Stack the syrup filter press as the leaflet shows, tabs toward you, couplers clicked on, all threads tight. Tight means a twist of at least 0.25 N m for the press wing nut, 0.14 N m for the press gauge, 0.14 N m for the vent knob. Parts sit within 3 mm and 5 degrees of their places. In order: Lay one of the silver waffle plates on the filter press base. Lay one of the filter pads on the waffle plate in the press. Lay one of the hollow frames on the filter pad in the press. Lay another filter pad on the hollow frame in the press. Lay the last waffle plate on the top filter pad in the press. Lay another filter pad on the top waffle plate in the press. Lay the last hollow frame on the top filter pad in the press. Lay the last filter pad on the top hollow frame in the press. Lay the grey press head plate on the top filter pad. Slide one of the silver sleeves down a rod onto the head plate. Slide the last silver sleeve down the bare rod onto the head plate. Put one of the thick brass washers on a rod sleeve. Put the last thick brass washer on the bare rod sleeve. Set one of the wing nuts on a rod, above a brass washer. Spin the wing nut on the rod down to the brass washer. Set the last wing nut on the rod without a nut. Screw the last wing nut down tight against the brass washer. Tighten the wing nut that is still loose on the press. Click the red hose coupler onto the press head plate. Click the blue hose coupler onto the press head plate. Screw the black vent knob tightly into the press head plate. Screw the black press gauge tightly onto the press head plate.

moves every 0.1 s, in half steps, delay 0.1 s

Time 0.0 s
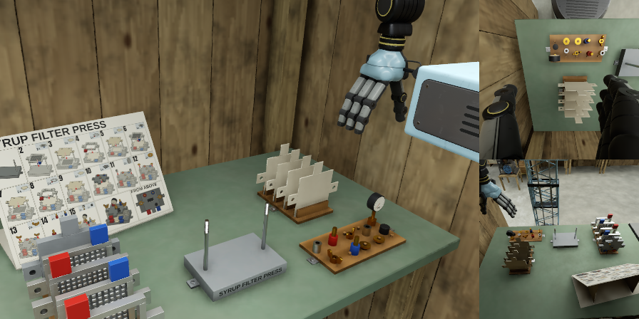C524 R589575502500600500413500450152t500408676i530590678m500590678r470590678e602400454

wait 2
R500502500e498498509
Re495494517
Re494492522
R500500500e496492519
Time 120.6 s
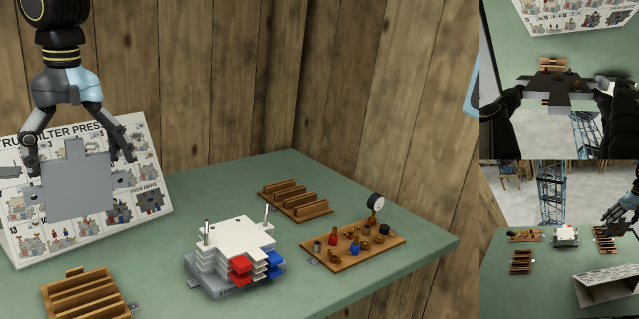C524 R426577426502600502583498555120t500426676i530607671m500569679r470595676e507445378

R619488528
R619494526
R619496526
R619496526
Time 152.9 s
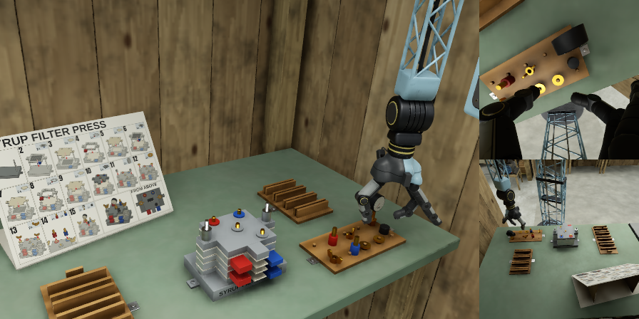C524 R598632474500600500600500507052t500454672i530625657m500529660r470620661e599448457

Rt500510490
Rt500508495m500499500
Rt500507499
Rt500503502m500499500
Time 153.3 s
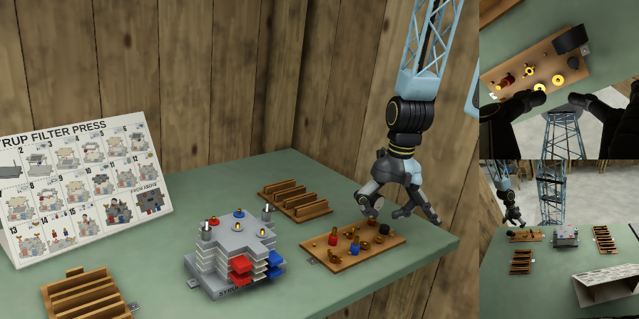C524 R598632474500600500600500507035t500467657i530625657m500525660r470620661e599448457

R500500500t500501502m500499500r500503497
R500514500t500503500m500501500
R500532500m500501500
R498554500r500503497
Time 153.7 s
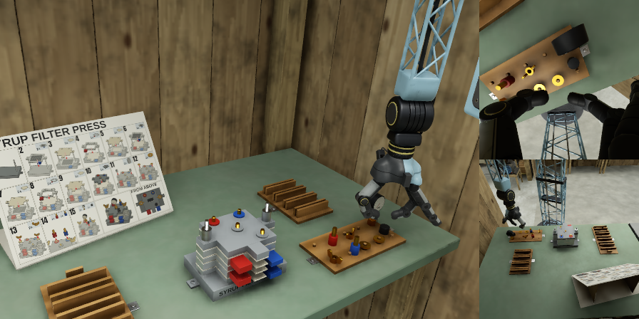C524 R598633474500600500600500507031t500470659i530625657m500525660r470619662e599449457

R498568502t500501500r500503497
R500564500r500506494
R500546500
R500524500
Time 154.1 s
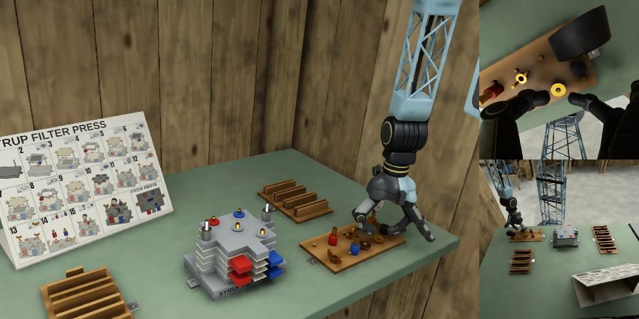C524 R597646474501600499600500507030t500473658i530625657m500525660r470617663e599461460

hold
hold
Rt500501500m500499500
Rt500504500m500495500
R500500500t500505500
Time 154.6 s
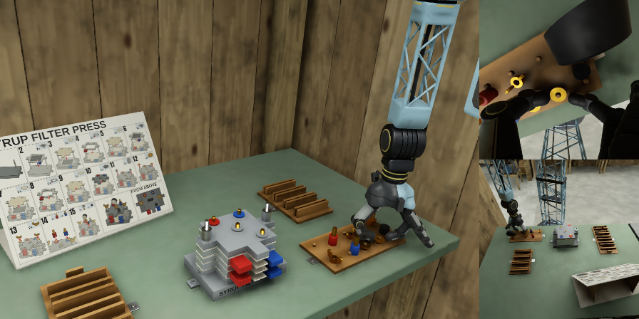C524 R597649474500600500600500507029t500473658i530625657m500525660r470619662e599464460

Rm500495500
Rt500504500m500495500
Rt500498500m500499500
Rt500500498i500497502m500497498r500504496
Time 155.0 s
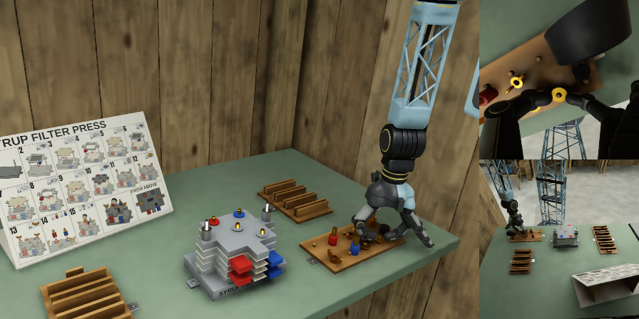C524 R597649474500600500600500507021t500477659i530625657m500521660r470619662e599464460

Rt500501498i500493506m500495497r500500499
Rt500503498i500492506m500495498r500497502
Ri500492506r500497503
Ri500492506r500498501
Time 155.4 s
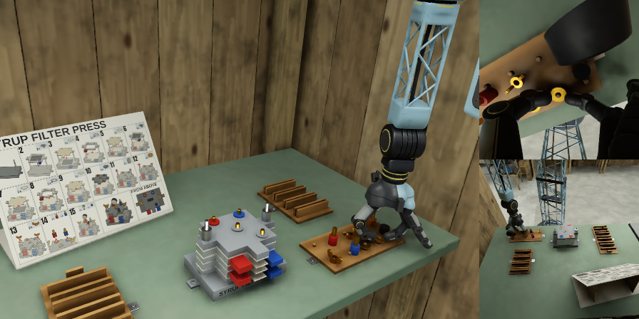C524 R597649474500600500600500507020t500476658i530618662m500519660r470613667e599464460

Ri500493505
Ri500493505m500495498r500497502
Ri500492505r500494504
R500490500i500493504r500493504
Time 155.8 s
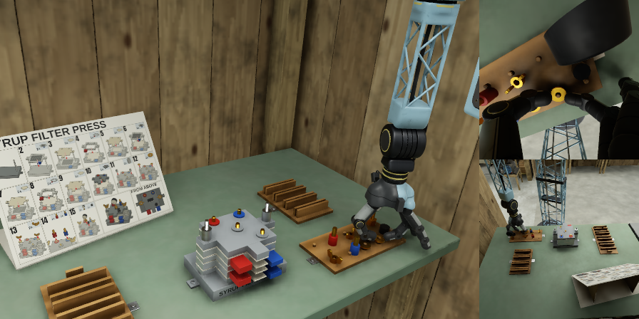C524 R597649474500600500600500507020t500476658i530610668m500519660r470611667e599464460

R500478500i500493504r500496502
R500456500i500495503r500497502
R500436498r500496502
R500410500
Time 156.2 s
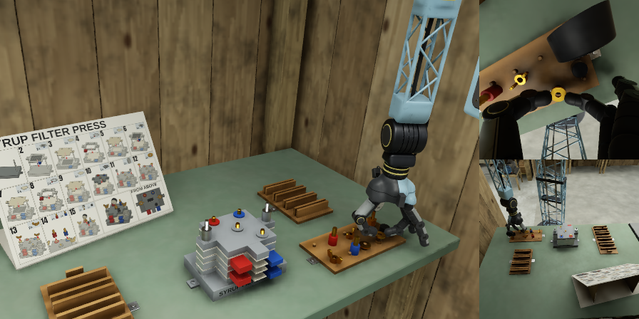C524 R597644474500600500600500507020t500476658i530602673m500519660r470605671e599459460

R500390500
R500380500e503386465
R498380498e507390460
R478390492498488498500e494400456
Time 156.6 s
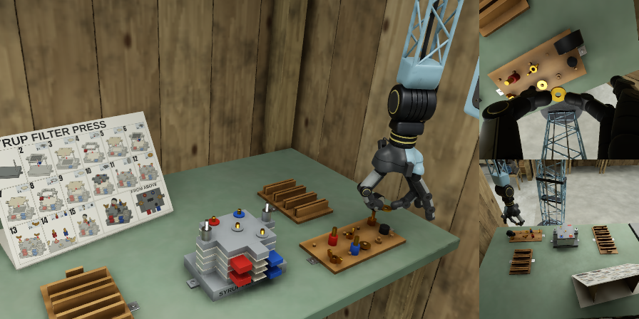C524 R597622474500600500600500507020t500476658i530600674m500519660r470601673e599438454

R456408484498476498500e473416454
R426440474498460500500
R399470464498446500500
R386490461500438498500
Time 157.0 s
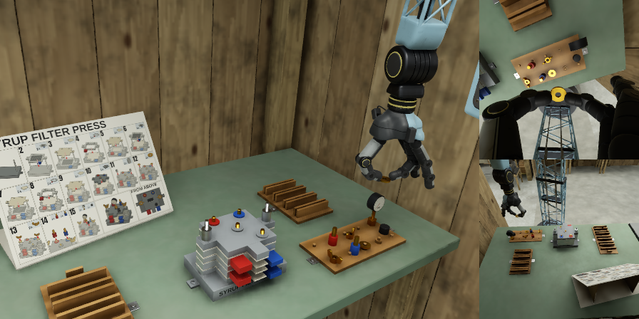C524 R588603471500600500597500523020t500476658i530600674m500519660r470601673e595420445

R382498460500438500500
R382500458498438500500
R386500459498438500500
R386500459500438500500
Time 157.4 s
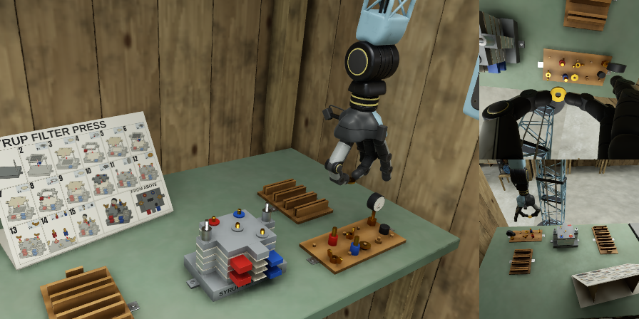C524 R564601463501600500577500564020t500476658i530600674m500519660r470601673e577419438

R384500459500438500500
R384500457500438500500
R386500457500438502500e446510472
R386500459500436502500
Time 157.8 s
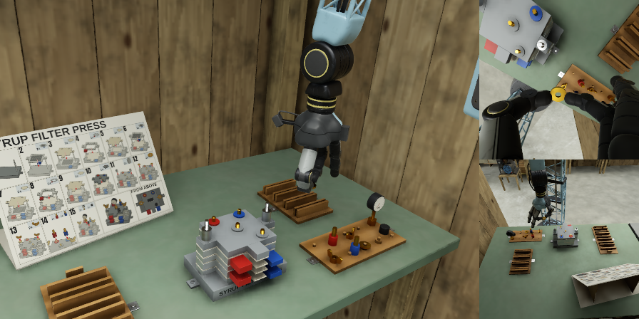C524 R539601454501600500539500592020t500476658i530600674m500519660r470601673e561420430

R386500459500436500500
R384500459500438500500
R384500457500438500500
R390500458500440500500
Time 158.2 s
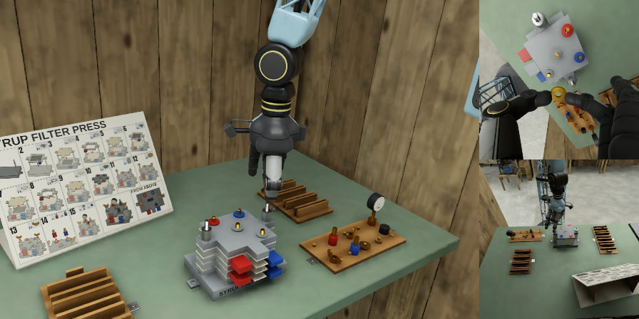C524 R514602445501600500493500600020t500476658i530600674m500519660r470601673e550423425

R395502461498442502500e472528493
R412514468498452502500e476538501
R439532479500466500500e474546503
R465542488500482502500
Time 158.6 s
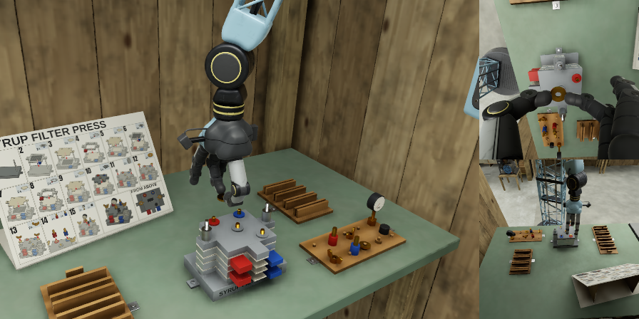C524 R492603437500600500452500588020t500476658i530600674m500519660r470601673e543430422

R487540494500494502500
R500526498
hold
hold
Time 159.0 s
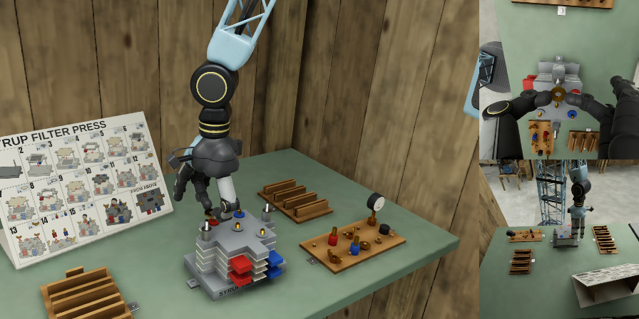C524 R488611435500600500445500584020t500476658i530600674m500519660r470601673e539438423

hold
hold
R491504496500498500500
R484510489
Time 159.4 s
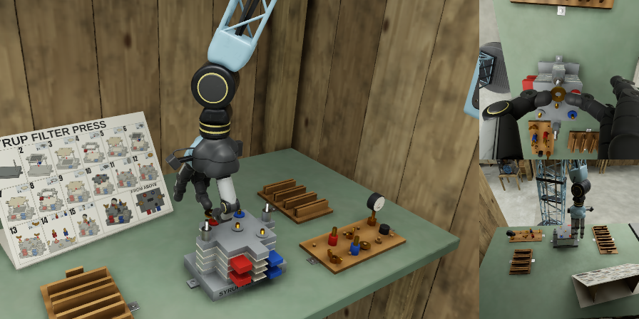C524 R488611435500600500445500584020t500476658i530600674m500519660r470601673e539437422

R488512490
R495512497
R500514500
R502514500
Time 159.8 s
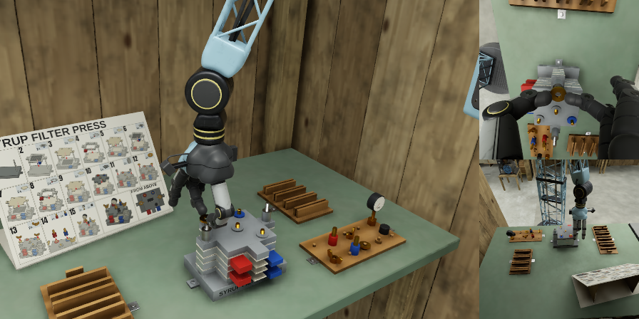C524 R485614433500600500445500583020t500476658i530600674m500519660r470601673e537440422

R500510500
hold
hold
hold
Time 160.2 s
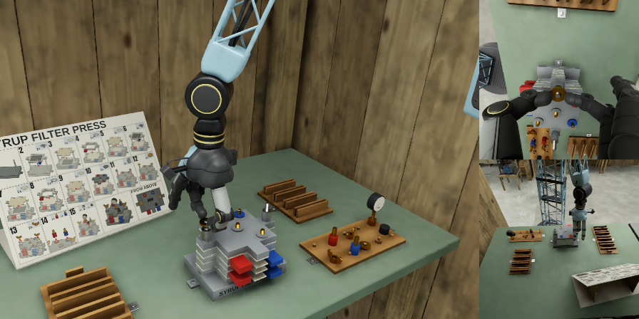C524 R485615434500600500445500583020t500476658i530600674m500519660r470601673e536442422

R502506500
R502514500
R500516500
R500514500
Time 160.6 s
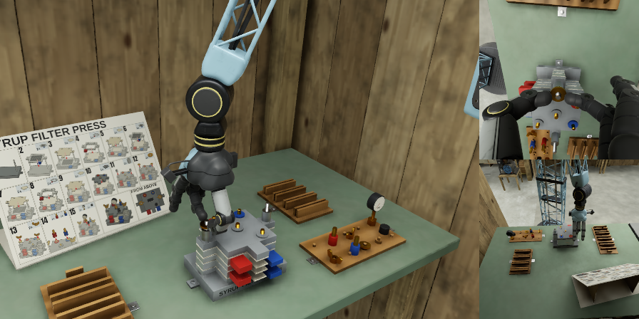C524 R486618433500600500445500583020t500476658i530600674m500519660r470601673e535444422

hold
hold
hold
hold
R500500500
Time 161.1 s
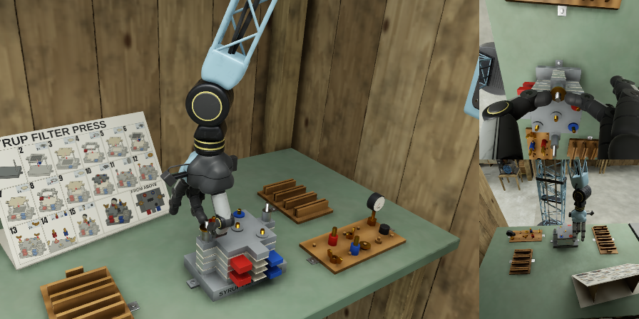C524 R485619433500600500445500583020t500476658i530600674m500519660r470601673e535445422

hold
Rt500503499r500499500
Rt500501500m500498499
R500502500t500499500m500501500r500501500
Rr500501500
Rt500499500m500502500
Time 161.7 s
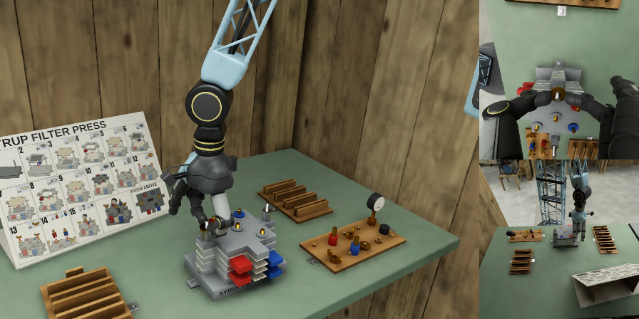C524 R485619433500600500445500583021t500475658i530600674m500519660r470601673e535445422

Rt500498500
Rt500497500m500503500
R502486500t500498500i500504498m500503500r500504498
R502470500i500514492r500513492
R502446500t500501500i500518489r500516490
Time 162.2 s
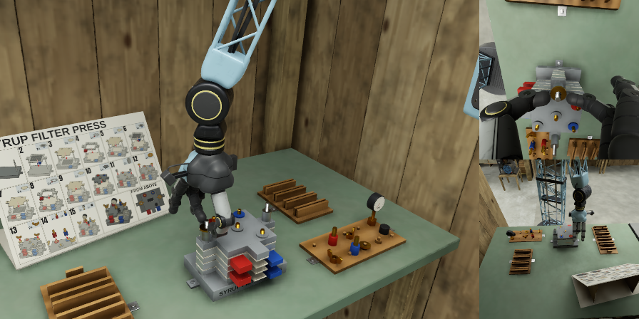C524 R486616433500600500445500583027t500473658i530605671m500523660r470606671e535442421

R504426501500498500500i500515489m500501500r500515490
R518430507500488500500i500510492r500511491
R537450513500474500500i500507494
R563480520500456498500r500505496e556478538
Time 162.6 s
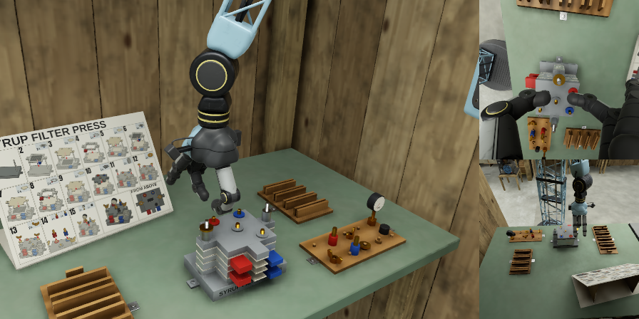C524 R489603435499600501437499577027t500474658i530622659m500524660r470620661e542430422

R585502528500442498500
R603516535498432498500i500501499r500504496
R607518536498424500500i500501499
R611518538500422500500
